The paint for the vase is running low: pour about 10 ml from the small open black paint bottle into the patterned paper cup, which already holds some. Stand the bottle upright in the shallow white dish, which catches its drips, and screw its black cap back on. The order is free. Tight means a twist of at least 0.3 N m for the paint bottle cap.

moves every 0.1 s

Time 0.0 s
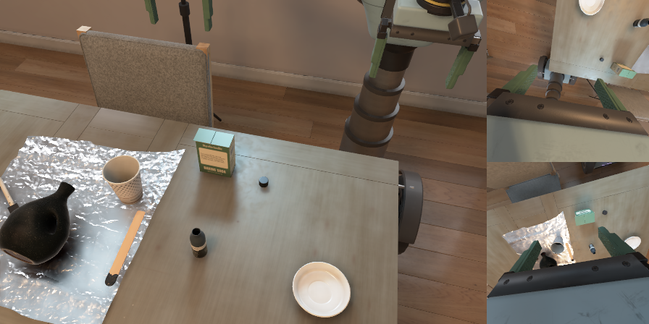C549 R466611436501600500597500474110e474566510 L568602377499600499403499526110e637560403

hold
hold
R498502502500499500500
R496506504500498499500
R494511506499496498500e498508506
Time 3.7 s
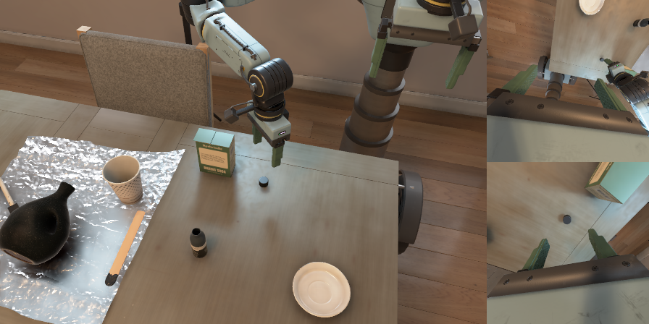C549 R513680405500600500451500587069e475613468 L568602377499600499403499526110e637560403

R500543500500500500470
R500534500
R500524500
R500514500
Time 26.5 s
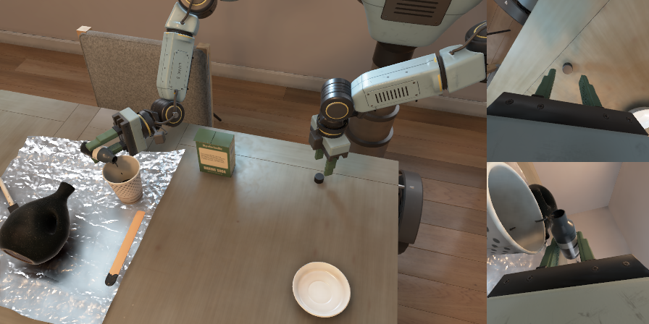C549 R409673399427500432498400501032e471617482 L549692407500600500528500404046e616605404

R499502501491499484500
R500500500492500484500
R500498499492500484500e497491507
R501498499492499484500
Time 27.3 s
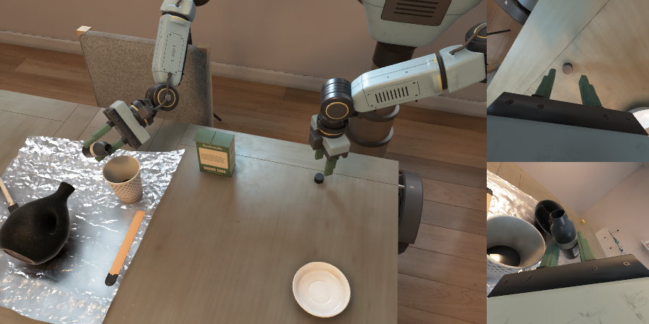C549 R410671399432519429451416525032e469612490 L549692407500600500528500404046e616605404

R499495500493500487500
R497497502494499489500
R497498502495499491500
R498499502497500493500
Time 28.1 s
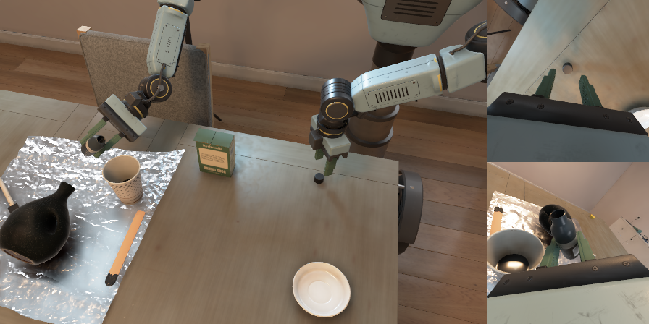C549 R409669399436524427437430532032e468610494 L549692407500600500528500404046e616605404

hold
hold
hold
hold
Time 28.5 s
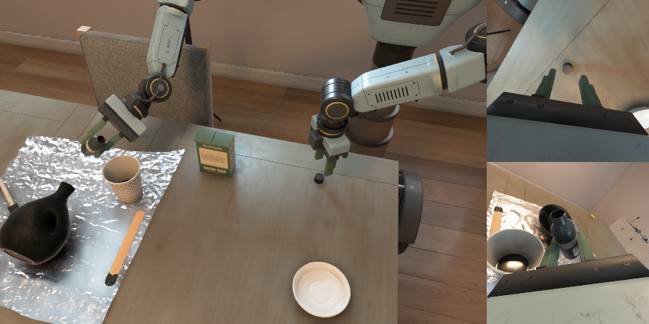C549 R409669399436524427437429532032e468610494 L549692407500600500528500404046e616605404

hold
hold
hold
L498512499
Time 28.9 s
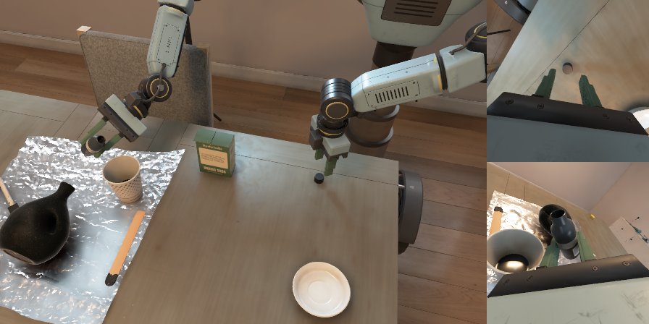C549 R409669399436524427437429532032e468610494 L548692406500600500528500404046e616605404

R503499499500500499500 L496524499e495522507
R516493496498500495500 L496526499e498527507
R531487494495500490500 L498521499e498521506
R542488492493499487500 L500516500
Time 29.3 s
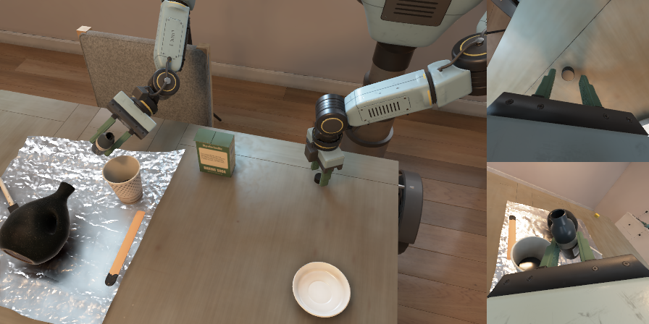C549 R419666398439527426430438535032e467608497 L547702406500600501528500404046e615615407

R548494490492498485500 L500511500499500501493
R550498488492498484500 L500506499
R550498489492499484500 L500502500500500500493
R550497489492499484500e500498498 L500500500500500500493
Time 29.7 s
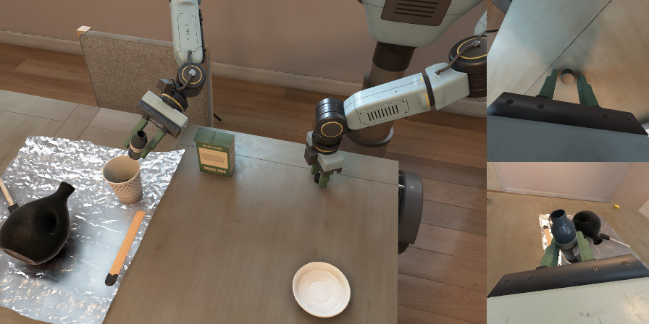C549 R441664393447532421417461540032e467606500 L547705406500600500528500404032e615617407

R551498489492498484500e499496496
R551498489492498484500e500500494 L500500500500500500493
R551498489492499484500e500502493
R550498489493499486500 L500499500500500500493
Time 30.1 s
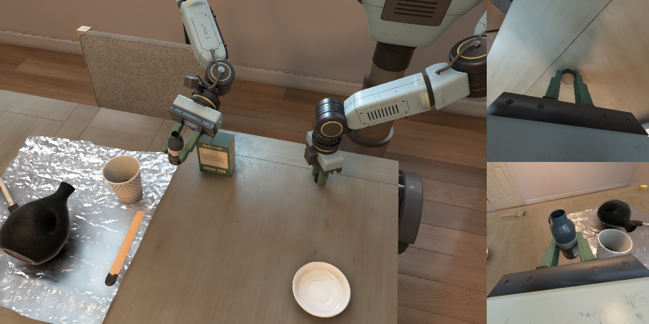C549 R463663389457534416410488542032e467606497 L547705406500600500528500404024e615617407

R551499489494498488500 L500497500500499500500
R551501489496498491500 L502482498500496500500
R551501489498499495500 L506464495500492500500
R551502490499499498500 L512454491500486500493
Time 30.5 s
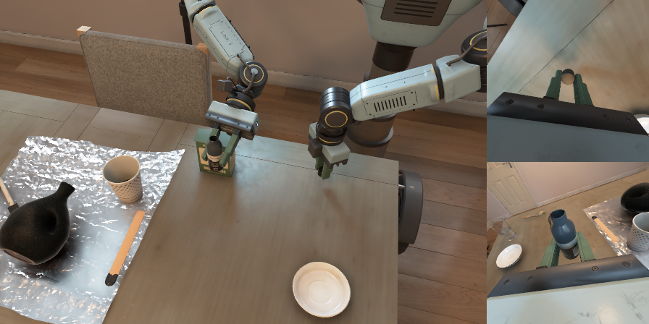C549 R486663384462534414408500540032e468609488 L549694405500600500537500407023e617611404

R551503490 L517452488500480500500
R551504490500498500500e512511462 L520453486500475500500
R551504489 L522454484500473499500
R551503489 L523454483501473499500
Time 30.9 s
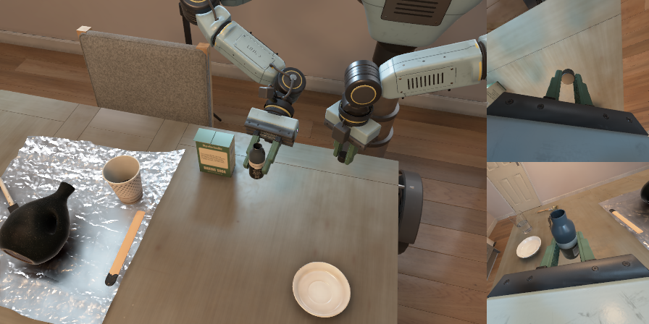C549 R509665380464534413408500538032e473615472 L558673398500600500569500427023e628596397

R550504490500499500500 L524454484501473500500
R550503490 L524455484500472500500
R550503490500499500500e527513462 L523455483500472499500
R551503490500498500500 L524455482500472499500
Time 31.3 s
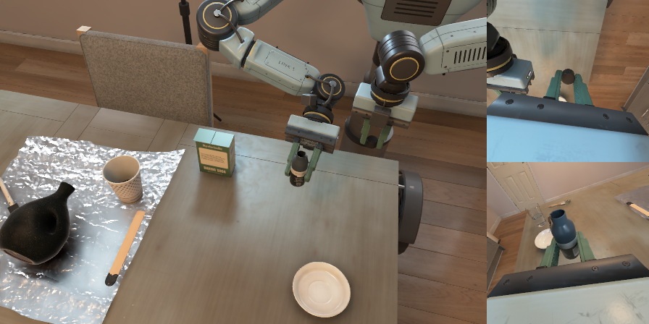C549 R531666376466534412407500537032e484622456 L569653391500600500593500462023e640583393

R551503490 L525458482500472500500
R551504490501499500500 L529469480500472500500
R550503490 L531481478500474499500
R547503491500499500500 L527492480500479499500
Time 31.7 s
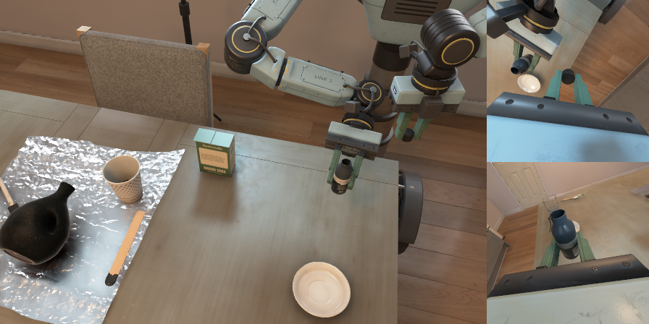C549 R553668372467534412406500535032e500628442 L581641382500600500600500502023e653574393

R541503492500498500500 L518501485500485500500
R531502494e526504485 L497507492500492500500
R522502496e519502489 L477510497
R512501498 L468511499
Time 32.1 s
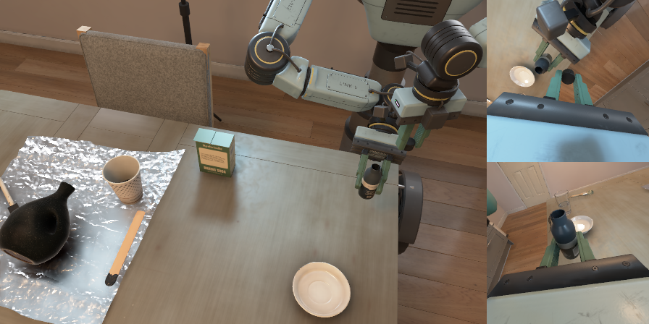C549 R566668370468534412406500534032e512631435 L578644379500600501599500513023e652576392

R505501499 L468511500
L475508500
R501500500 L482507500
L490504500
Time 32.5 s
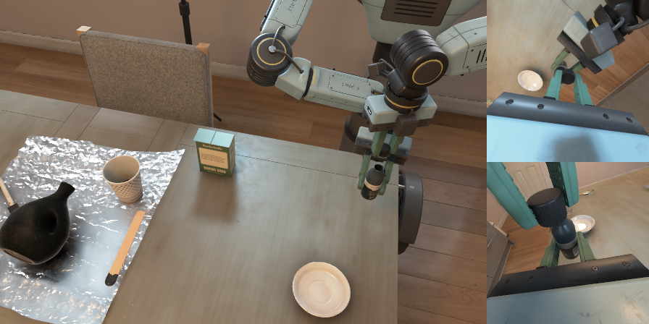C549 R567668369468534412406500534032e513631434 L568647379500600500599500513023e641580394

L496502500
L499500499
hold
hold
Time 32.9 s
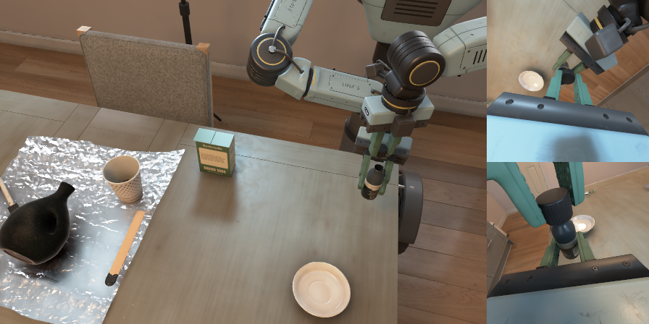C549 R567668369468534412406500534032e513631434 L567648378500600500599500513023e640580394

L500500501
L500500500499497499500
L498501496497482497500
L497502493494465494500
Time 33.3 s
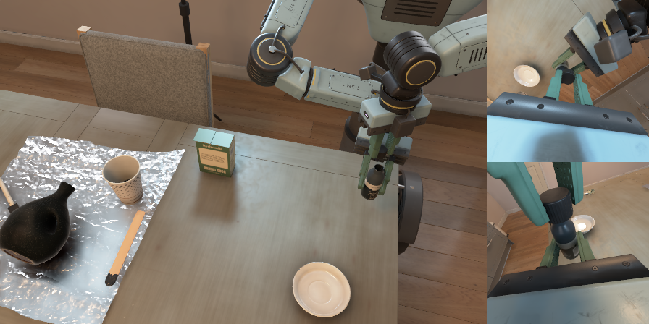C549 R567668369468534412406500534032e513631434 L567648377503600498595498531023e638580395

L496502492492457492500
L496502492491456492500e472495514
L497502493491456493500
L497502493492457493500
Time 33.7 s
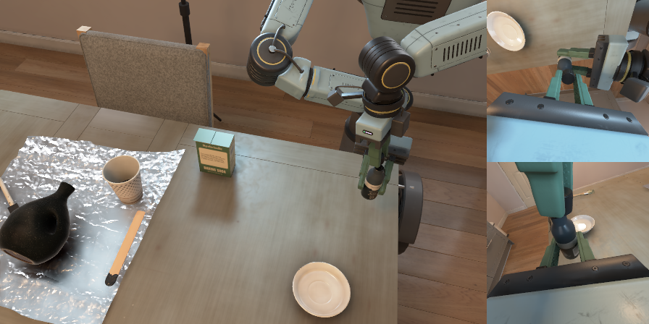C549 R567668369468534412406500534032e513631434 L566649374519598492554496584023e626578400

L497502494493461494500
L497502496494468495500
L500505498496482497500
L502508499499494499500
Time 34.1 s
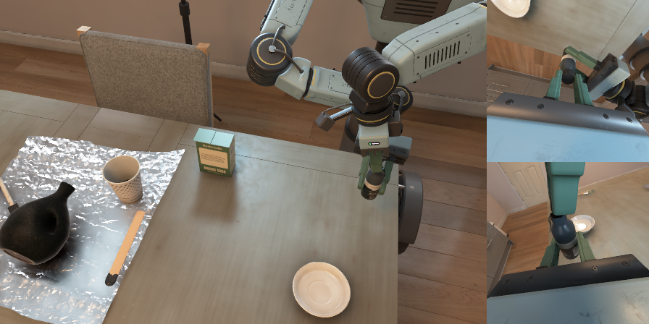C549 R567669369468534412406500534032e513631434 L565651372527596495518500598023e617583404

L504506499
L504502499
L505501499
L505501499500501501500
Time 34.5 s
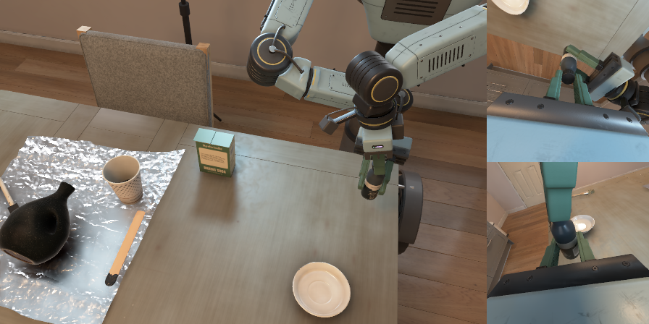C549 R567669369468534412406499534032e513631434 L567652372527596495518500598023e619583403

L504502499502504505500
L503502499504507509500
L502503499504509511500
L500503500504512512500
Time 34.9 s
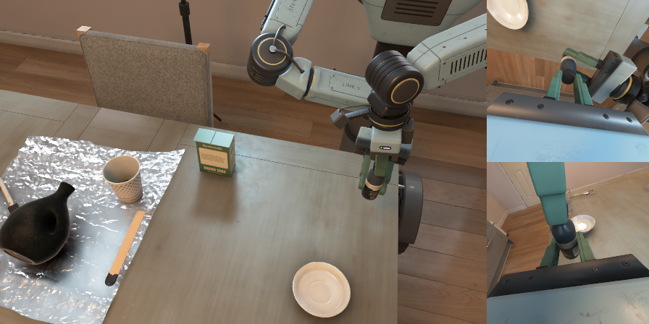C549 R567669369468534412406499533032e514631434 L567653372512599497529499596023e627581399

L499503500504515511500
L499502500503516510500
L499501500502517506500
L499501500501517502500
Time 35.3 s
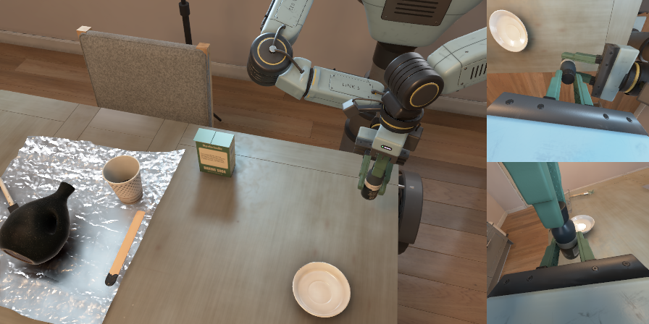C549 R567669369468534412406499534032e513631434 L567653372500600500552500586023e635581395

L499501501500510501500
L499500501500503501500
L500500500
hold
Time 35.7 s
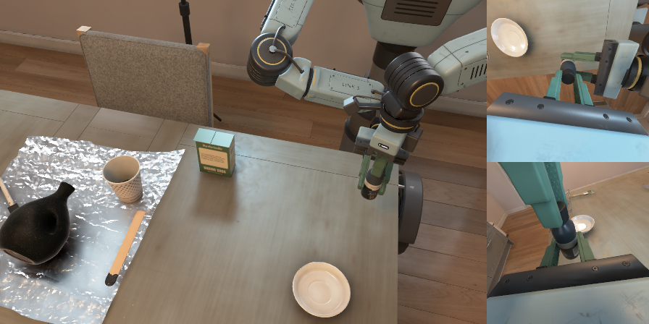C549 R567669369468534412406499534032e513631434 L567653372500600500557500582023e636582395

hold
R501499500500495499490 L500501500500519500490
R502499499500490499500 L500500500501539500500
R501499499499487500500 L499500500501549501500
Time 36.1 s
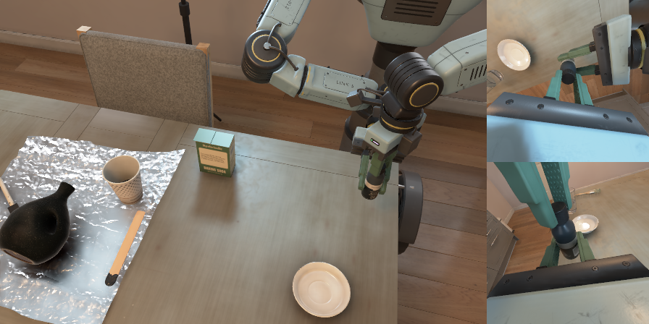C549 R567668369477534409403500525032e510630435 L567653371500600500583500555023e636583395

R501500499499485500500 L499501501501554501500
R502499499500485500500 L500501501501556500500
R502499499500486500500 L500500501501556500500
R502499499500486500500 L500501501501556500500
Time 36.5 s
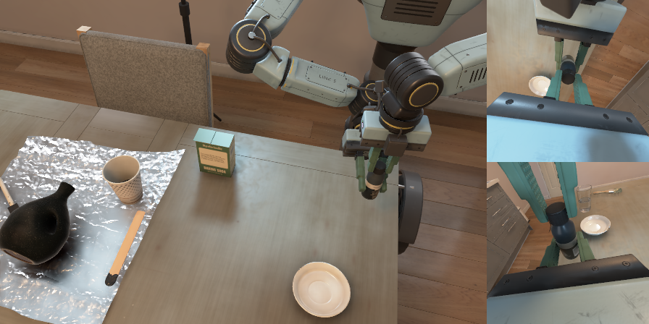C549 R568668369498534406400500502032e502626439 L566653371500600500597500475023e637586394

R502500499500485500500 L500501501501557500500
R502499499500485500500 L500501501501557500500
R502499499500485500500 L500501501501556500500
R502499499499485500500 L500501501501556500500
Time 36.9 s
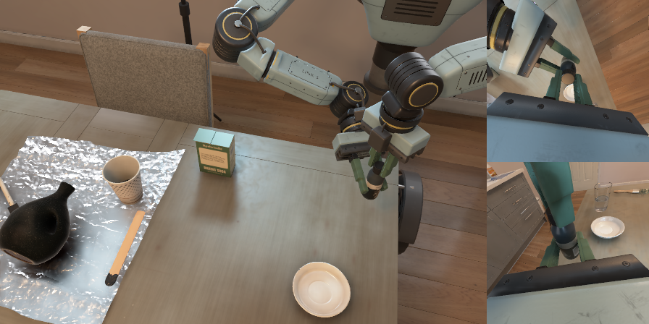C549 R569669369519534408402500480032e494621444 L566653372500600500544500410023e638588393

R502499499499486500500 L500501501501556500500
R502499500500486500500 L500502502501556500500
R502499500500485500500 L500501502501556500500e499501500
R502499499500485500500 L500501501501557499500
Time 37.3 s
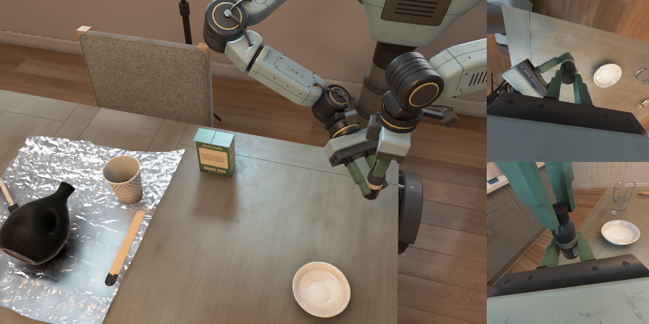C549 R570668370539534415409500458032e489618448 L566653372499600499462499408023e638590393

R502499500500486500500 L500502501501557499500
R502499500500486500500 L500502502501556500500
R503499500500485501500 L500502501501556500500
R502499500499485501500 L500502501501557500500
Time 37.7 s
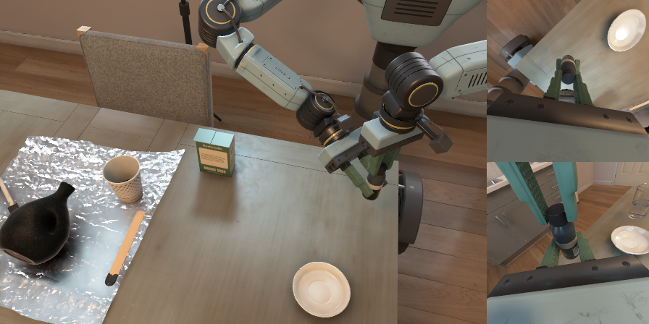C549 R570669370557534425421500439032e485617452 L566653372500600499405500469023e638591393

R502499501500485500500 L500502501501556500500
R503499501500486500500 L500502501501556500500
R502499501500486500500 L500501501501555500500
R502499501500487500500 L499502501501552500500
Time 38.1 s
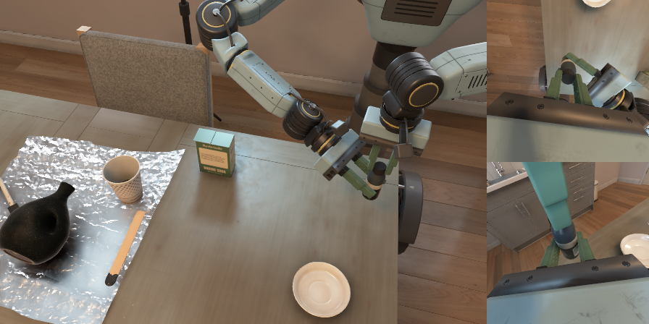C549 R571669371572534440436500423032e484622455 L567653372500600500413500549023e639593392

R501500501500488500500 L499502501501547500500
R502499501500489500500 L500502501501539500500
R503499501500491500500 L500501501500532500500
R503499501500494500500 L499501501500519501500
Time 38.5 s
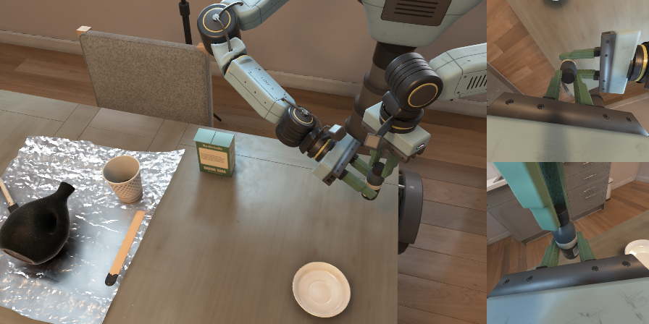C549 R571669371579534449445500416032e485626456 L567653372500600499449501586024e639594392

hold
R502499501500498500500 L499501501501502500500
hold
R502499500
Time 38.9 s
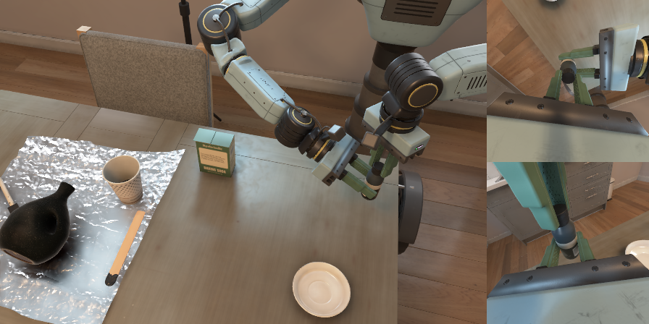C549 R571669371579534449446500416032e485626457 L567653372500600500450500587023e639594392

hold
L499501501500501500521
hold
L500501500
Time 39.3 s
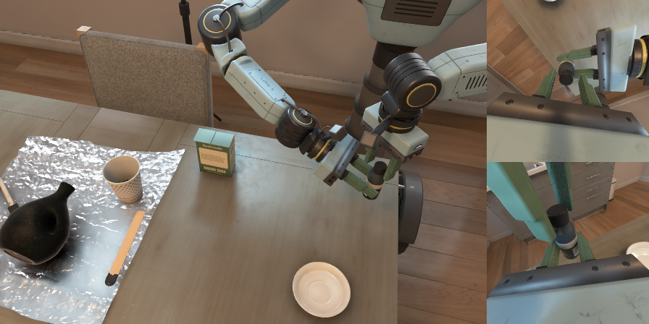C549 R571668371580534451447500415032e486626456 L566654372500600500451500587044e638594392

R500501500
L500499499500500500526
L502488500
L506473501
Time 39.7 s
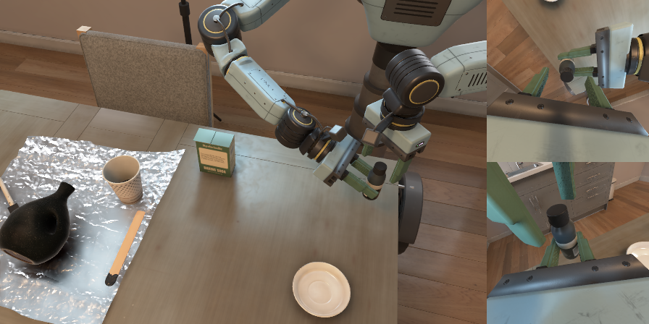C549 R571668371580534450447500415032e486626456 L567650372500600500451500587070e639593392

R493503494500506500500 L518468502
R484507484500514500500 L533473503e536480494
R477509477500519500500 L543483503
R474510474500522500500 L547491504
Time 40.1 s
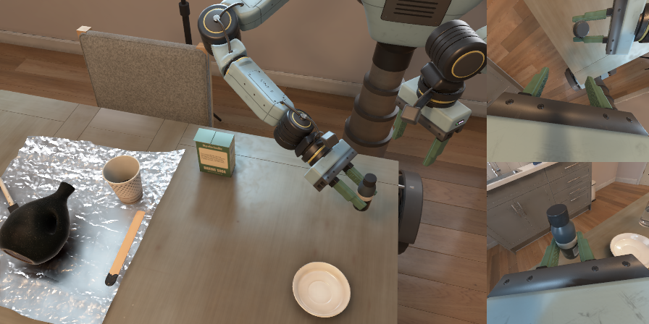C549 R564672363567534434430500428032e485626456 L582640374500600499451500587070e652585390

R472512473500523500500 L545496505
R471512473500524500500 L541497504
R470512473500524500500 L534498503
R468513473500523500500 L526499503
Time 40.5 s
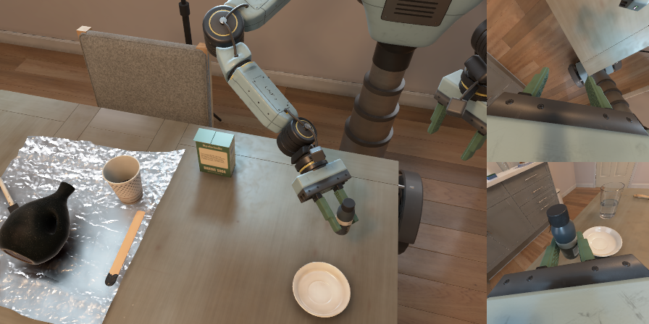C549 R551677351540534415410500457032e488625452 L599639376500600500451500587070e671585390

R469515474500518500500 L516500502
R471516475500513500500
R477513479500508500500 L500500500
R484510485
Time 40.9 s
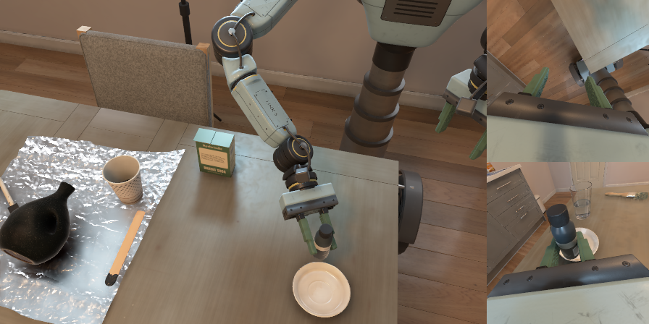C549 R540683341525534409404500473032e493629449 L601639376500600500451500587070e675585390

R490506491500501500500
R496503496
R499501499 L500500500
hold
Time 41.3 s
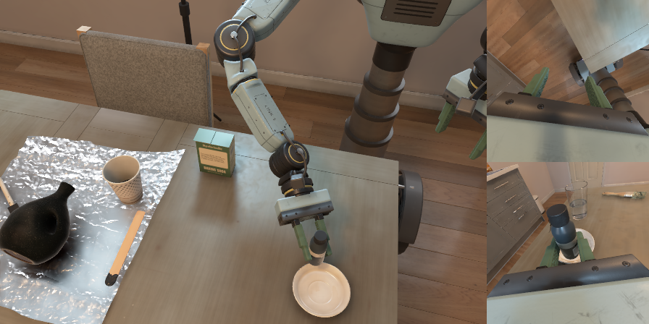C549 R538684339525534409403500474032e494631448 L601639376500600500451500587070e674585390

hold
hold
hold
hold
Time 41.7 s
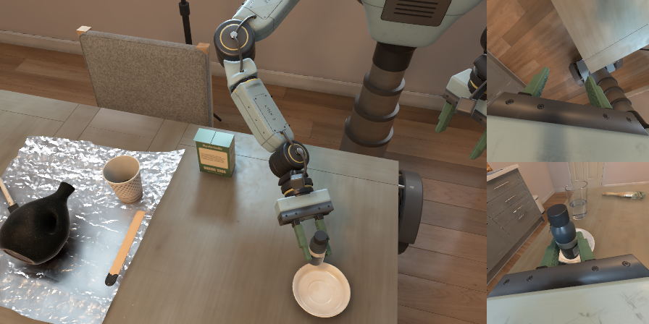C549 R538684339525534409403500474032e494631448 L601639376500600500451500587070e674585390

hold
hold
R502505489
R505511478
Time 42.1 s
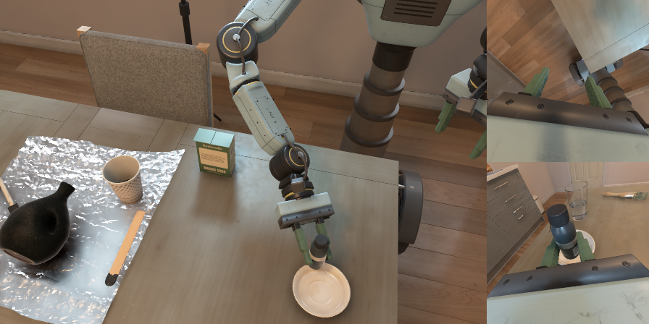C549 R539686336525534409404500474032e496632447 L601639376500600500451500587070e675585390

R507515476
R505516480
R503517487
R502517492
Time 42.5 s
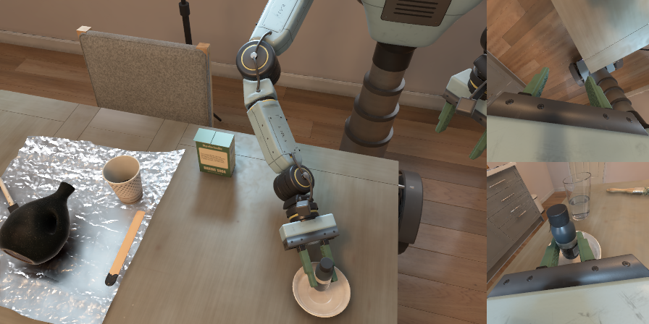C549 R541693328525534409404500473032e508641444 L601639376500600500451500587070e674585390

R501515495
R500514498
R499511499
R500508499
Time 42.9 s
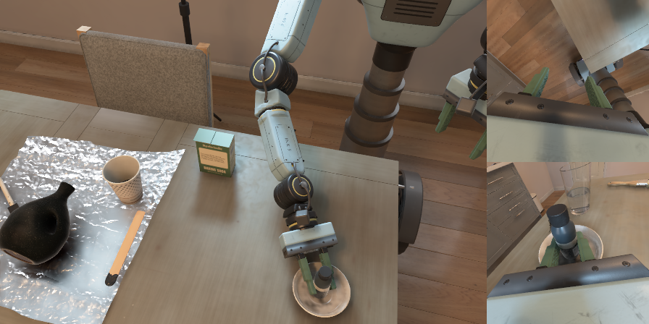C549 R541698327525534409404500473032e518650445 L601639376500600500451500587070e674585390

R500504499
hold
hold
R500502501501500500500
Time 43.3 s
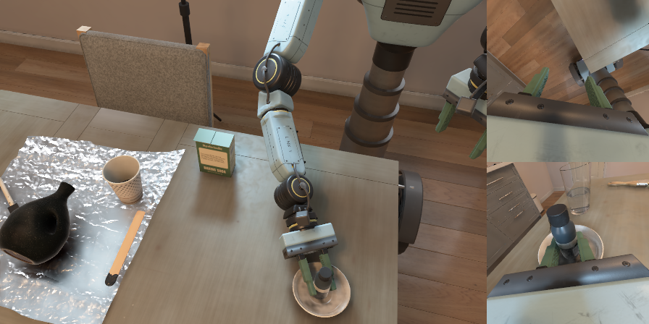C549 R541698326525534409404500474032e520652445 L601639376500600500451500587070e674585390

R500502501501500500532
hold
hold
hold
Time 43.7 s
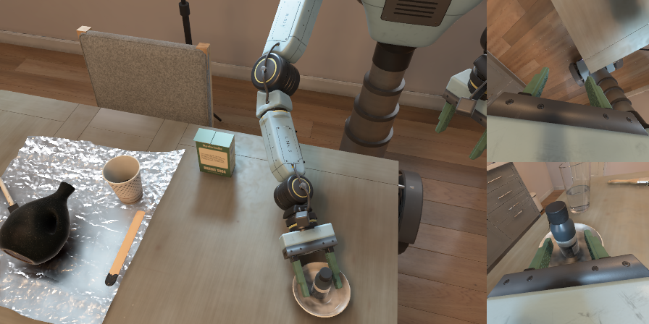C549 R541699327525534409404500474064e519651445 L601639376500600500451500587070e674585390

hold
hold
hold
R499494503499500500500
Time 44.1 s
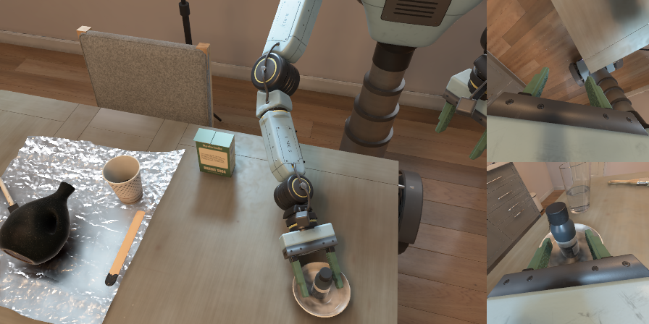C549 R541698327525534409404500474064e519651445 L601639376500600500451500587070e674585390

R498488509
R496488514
R496490516
R497487516
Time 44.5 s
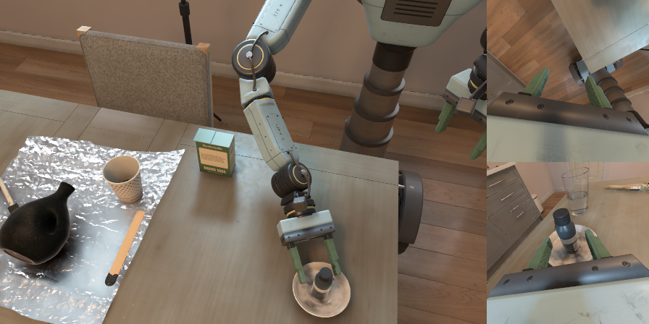C549 R540693333524534409403500474064e506642446 L601639376500600500451500587070e675585390

R496473519
R495461523
R494457523
R496458519
